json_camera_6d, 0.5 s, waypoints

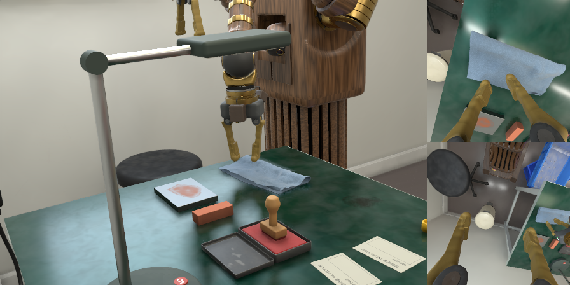R -65 -298 1294, 7 95 31, 49 24 -84, 100. L 71 26 1077, 8 95 29, 94 2 -34, 29. Camera 1169, -7 -95 -31
{"right": {"position": [-0.065, -0.298, 1.294], "rotation": [0.870, -0.205, 0.448, 0.489, 0.239, -0.839], "gripper": 0.100}, "left": {"position": [0.071, 0.026, 1.077], "rotation": [0.333, -0.299, 0.894, 0.939, 0.022, -0.342], "gripper": 0.029}}

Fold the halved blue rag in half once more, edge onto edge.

{"right": {"position": [-0.065, -0.299, 1.294], "rotation": [0.870, -0.204, 0.449, 0.489, 0.238, -0.840], "gripper": 0.100}, "left": {"position": [0.054, 0.017, 1.124], "rotation": [0.701, -0.257, 0.665, 0.708, 0.141, -0.692], "gripper": 0.030}}
